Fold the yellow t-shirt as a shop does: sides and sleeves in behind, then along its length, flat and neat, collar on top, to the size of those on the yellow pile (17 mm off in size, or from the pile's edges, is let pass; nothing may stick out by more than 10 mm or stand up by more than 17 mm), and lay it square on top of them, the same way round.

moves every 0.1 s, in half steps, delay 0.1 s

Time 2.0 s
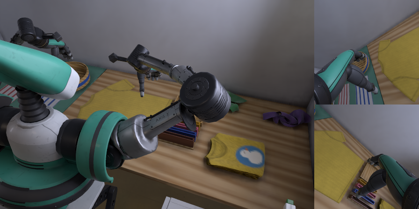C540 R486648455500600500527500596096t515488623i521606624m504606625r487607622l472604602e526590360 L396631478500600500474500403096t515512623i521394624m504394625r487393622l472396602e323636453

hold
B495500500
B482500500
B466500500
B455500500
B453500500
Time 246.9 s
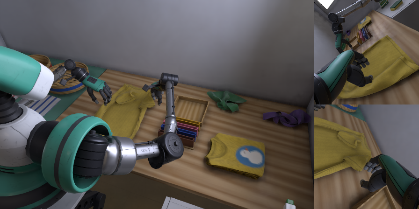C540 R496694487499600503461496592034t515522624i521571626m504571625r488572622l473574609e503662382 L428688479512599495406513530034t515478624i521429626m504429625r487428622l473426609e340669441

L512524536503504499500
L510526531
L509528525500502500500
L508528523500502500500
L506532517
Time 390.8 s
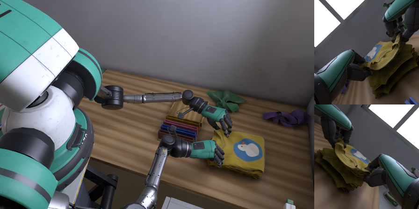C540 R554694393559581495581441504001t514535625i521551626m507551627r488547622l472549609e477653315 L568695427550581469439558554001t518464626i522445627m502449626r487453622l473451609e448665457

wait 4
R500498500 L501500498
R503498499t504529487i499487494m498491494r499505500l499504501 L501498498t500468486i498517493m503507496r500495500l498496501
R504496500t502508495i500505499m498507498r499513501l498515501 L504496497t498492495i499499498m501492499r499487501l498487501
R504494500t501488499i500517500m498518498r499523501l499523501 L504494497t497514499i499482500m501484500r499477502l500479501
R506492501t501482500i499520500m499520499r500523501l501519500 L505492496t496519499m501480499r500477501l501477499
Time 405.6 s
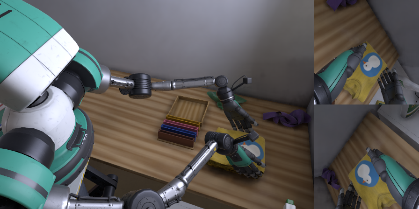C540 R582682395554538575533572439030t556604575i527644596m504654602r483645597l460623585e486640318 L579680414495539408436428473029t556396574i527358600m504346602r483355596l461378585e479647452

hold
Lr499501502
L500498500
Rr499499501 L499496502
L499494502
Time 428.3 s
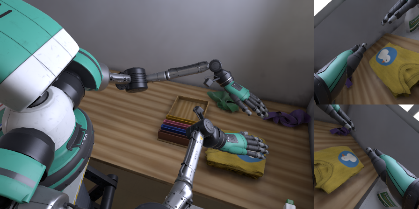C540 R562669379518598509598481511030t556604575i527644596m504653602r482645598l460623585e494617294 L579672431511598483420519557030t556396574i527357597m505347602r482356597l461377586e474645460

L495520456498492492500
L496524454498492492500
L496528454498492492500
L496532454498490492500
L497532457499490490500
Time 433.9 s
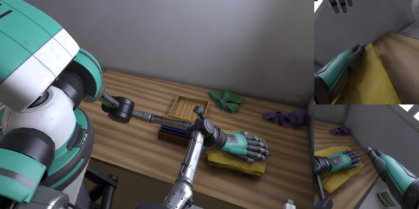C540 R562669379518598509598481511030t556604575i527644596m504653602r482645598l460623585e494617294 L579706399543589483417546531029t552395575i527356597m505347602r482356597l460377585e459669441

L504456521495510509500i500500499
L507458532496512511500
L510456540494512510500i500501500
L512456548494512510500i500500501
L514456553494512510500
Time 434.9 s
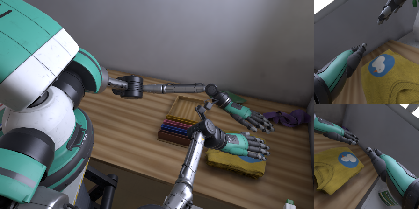C540 R562669379516598513598483506030t556604575i527644596m504653602r482645598l460623585e493618293 L583684418522592468417535544028t555396575i526358600m505347602r482356597l460377585e471651457

R506494497517512507500 L503478511487492520500i500497496
R507494495519514506500 L503480511486488522500
R507492495521514507500 L503482511485486523500i501496495
R506492497521514507500 L503480511485486523500
R506494497523516508500 L501482510485486523500i500501500
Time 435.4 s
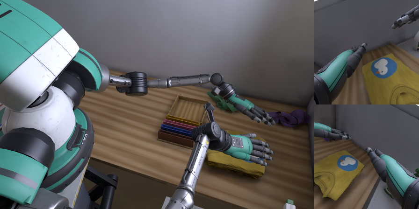C540 R564667378513595528599489492030t556604575i527644596m504653602r482645598l460623585e493620291 L583678421507590456409524534028t555396575i526359601m505347602r482356597l460377585e475647456

R506494497525518509500 L501482510485486523500i500497496
R507494495525518509500e496508491 L501482510482486524500
R507496495525516509500 L501482510482488524500
R509494496525518509500 L501486510484488525500
R508496498526518510500 L502486508485486523500
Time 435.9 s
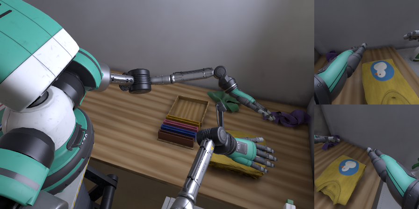C540 R566665378511587549597503474030t556604575i527644596m504653602r482645598l460623585e491624288 L583673423493581441402505519028t555396575i526359601m505347602r482356597l460377585e480643455

R508496498526518510500 L502486508485486523500i500501500
R506498497526520510500 L500488509485486523500i501497496
R506498497528520511500 L501488507485486523500
R507498499528520511500 L501488507482486524500
R507498499528520511500 L502488505483488522500
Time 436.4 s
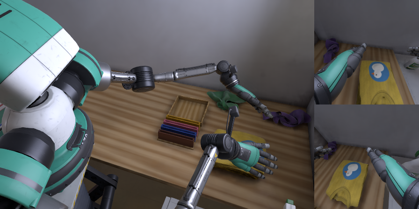C540 R568664378513575565590519461030t556604575i527644596m504653602r482645598l460623585e489628287 L583670425486570430401487507028t555396575i527360601m505347602r482356597l460377585e482640454

R507500499527520508500e494514494 L499492506485488523500i500497496
R507500499527520508500 L499492506485486523500i500501500
R506500501528520511500 L499494506485486523500i500497496
R506500501528520511500 L500494504485488523500
R506502501528518511500 L500494504484488521500
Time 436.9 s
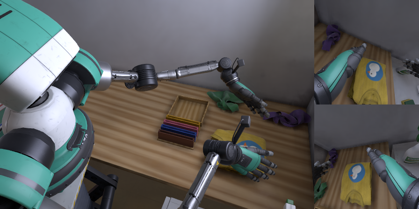C540 R570663379520557579579538452030t556604575i527644596m504653602r482645598l460623585e487633286 L583667426482554418406466498027t555396575i526361602m505347602r482356597l460377585e485637453

R505502503528518511500 L501496503486488522500
R505502503527520508500 L501496503486488522500i500501500
R505502503527520508500 L499498502487488520500i500497496
R504502505525518509500 L498498503487488520500
R504500505525518509500 L498498503487488520500
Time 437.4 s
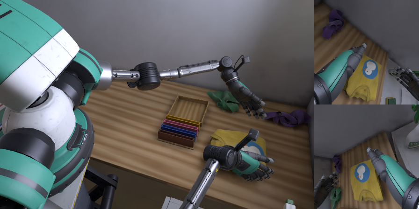C540 R572663379530538587566558452030t556604575i527644596m504653602r482645598l460623585e485640287 L583665426483538409415448494027t555396575i526361602m505347602r482356597l460377585e487635451

R505502503525518509500e493514505 L499498502485490519500
R505502503525516509500 L499500502486490517500i500501500
R504502505522514510500 L498504499493490517500i501497497
R502504505519514511500 L496510495503490515500
R503510506515512513500 L496516491509490512500
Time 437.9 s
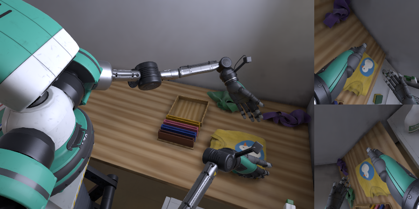C540 R574663381541522589553573457030t556604575i527644596m504653602r482645598l460623585e482644289 L583665426487524404426433493027t555396575i526361602m505347602r482356597l460377585e488634451

R506524510508508518500 L495526484511492509500i500500499
R508534514504504521500 L494536478514492508500i500500499
R507544516502502522500 L495540476514492508500i500500499
R507548516503502520500 L494540478512492507500i500497496
R507544513502502517500 L494536478510494506500
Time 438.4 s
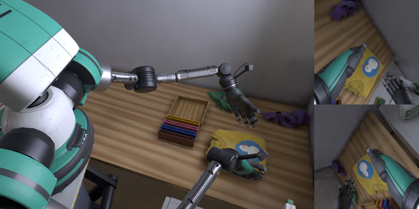C540 R576671384544522587537584461030t556604575i527644596m504653602r482645598l460623585e483645295 L582673422493534406434428479028t555396575i527360601m505347602r482356597l460377585e484640452

R504532509502500513500 L495526484509496505500
R500514504501500507500 L499510493
hold
R500498500 L500500500
hold
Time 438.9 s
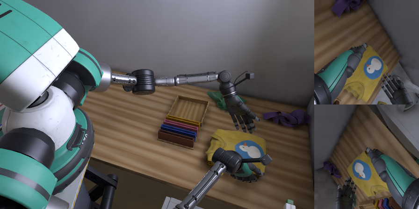C540 R577678386542525587528588462030t556604575i527644596m504653602r482645598l460623585e484646301 L582679419494539408437427473028t555396575i526360601m505347602r482356597l460377585e483642452

hold
R500500500 L499498497
R501500503 L497498496
R503500506 L497498494
R502498508 L497498494
R501498510 L496498491
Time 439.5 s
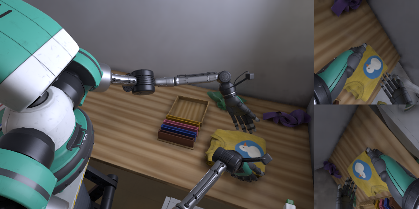C540 R577678387542525587528588462030t556604575i527644596m504653602r482645598l460623585e484645302 L581679419494539408437427473028t555396575i526360601m505347602r482356597l460377585e482643452

R501498510 L496498491
R504500509e506492506 L496496491
R502500508e506490506 L496496491
R502500508 L496498491
R503496506 L496498491
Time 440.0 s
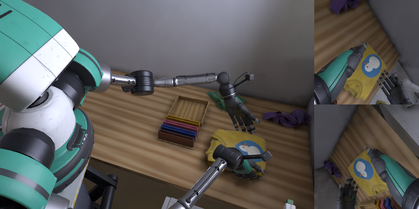C540 R578678389542525587528588462030t556604575i527644596m504653602r482645598l460623585e485644304 L581678416494539408437427473028t555396575i526360601m505347602r482356597l460377585e481644452

R502500505 L494498490
R502498505 L496496491
R502496505 L498498492
R501494503 L497498494
R499492502 L498498495
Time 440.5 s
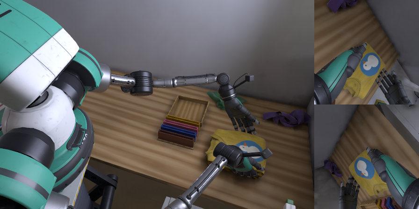C540 R579677391542525587528588462030t556604575i527644596m504653602r482645598l460623585e485643306 L580678414494539408437427473028t555396575i526360601m505347602r482356597l460377585e481644452

R500490500
R500488500
R501490503
R503490504
R502492505
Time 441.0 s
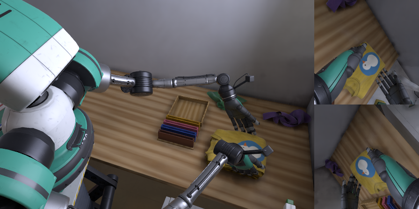C540 R579675391542525587528588462030t556604575i527644596m504653602r482645598l460623585e486642306 L580678413494539408437427473028t555396575i526360601m505347602r482356597l460377585e481645452

R500494504
R500496504
R502496505
R502498505
R502498505
